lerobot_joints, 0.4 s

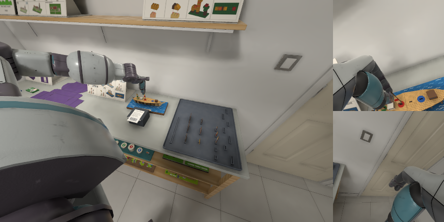R joints 109 56 -51 119 -108 102 -127, 648 -246 496, 0 0 -100, 100 0 0, 119, tips 21 -14 152, 30 130 154, 6 130 155. L joints 86 102 -82 113 44 -54 81, 531 713 151, 7 4 -100, -69 -72 -8, 0, tips 21 -49 153, 25 -68 155, 9 -55 81. Torso joints 474. Base. Head 48 44. Camera 175 60 639, 49 53 -69, 74 -68 0
{"right_j1.pos": 108.9, "right_j2.pos": 56.1, "right_j3.pos": -50.8, "right_j4.pos": 118.8, "right_j5.pos": -108.1, "right_j6.pos": 102.4, "right_j7.pos": -127.1, "right_grip.pos": 100, "right_thumb_x.pos": 21.3, "right_thumb_y.pos": -13.6, "right_thumb_z.pos": 151.9, "right_index_x.pos": 30.0, "right_index_y.pos": 129.6, "right_index_z.pos": 153.6, "right_middle_x.pos": 5.7, "right_middle_y.pos": 130.3, "right_middle_z.pos": 154.5, "left_j1.pos": 85.6, "left_j2.pos": 102.0, "left_j3.pos": -81.7, "left_j4.pos": 113.4, "left_j5.pos": 43.7, "left_j6.pos": -53.7, "left_j7.pos": 80.7, "left_grip.pos": 0, "left_thumb_x.pos": 21.1, "left_thumb_y.pos": -49.2, "left_thumb_z.pos": 153.2, "left_index_x.pos": 24.6, "left_index_y.pos": -67.8, "left_index_z.pos": 155.3, "left_middle_x.pos": 8.7, "left_middle_y.pos": -54.7, "left_middle_z.pos": 80.8, "t1.pos": 474.0, "forward.pos": 0.0, "left.pos": 0.0, "turn_left.pos": 0.0, "pan.pos": 47.5, "tilt.pos": 44.0}

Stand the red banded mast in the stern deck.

{"right_j1.pos": 108.9, "right_j2.pos": 56.1, "right_j3.pos": -50.8, "right_j4.pos": 118.9, "right_j5.pos": -108.1, "right_j6.pos": 102.4, "right_j7.pos": -127.0, "right_grip.pos": 100, "right_thumb_x.pos": 21.2, "right_thumb_y.pos": -13.5, "right_thumb_z.pos": 151.9, "right_index_x.pos": 30.0, "right_index_y.pos": 129.5, "right_index_z.pos": 153.6, "right_middle_x.pos": 5.7, "right_middle_y.pos": 130.2, "right_middle_z.pos": 154.5, "left_j1.pos": 85.4, "left_j2.pos": 102.5, "left_j3.pos": -82.2, "left_j4.pos": 113.7, "left_j5.pos": 42.5, "left_j6.pos": -52.1, "left_j7.pos": 80.9, "left_grip.pos": 0, "left_thumb_x.pos": 22.2, "left_thumb_y.pos": -56.0, "left_thumb_z.pos": 151.4, "left_index_x.pos": 25.5, "left_index_y.pos": -61.2, "left_index_z.pos": 153.4, "left_middle_x.pos": 8.7, "left_middle_y.pos": -54.7, "left_middle_z.pos": 80.7, "t1.pos": 474.0, "forward.pos": -0.1, "left.pos": -0.1, "turn_left.pos": 0.0, "pan.pos": 47.5, "tilt.pos": 44.0}
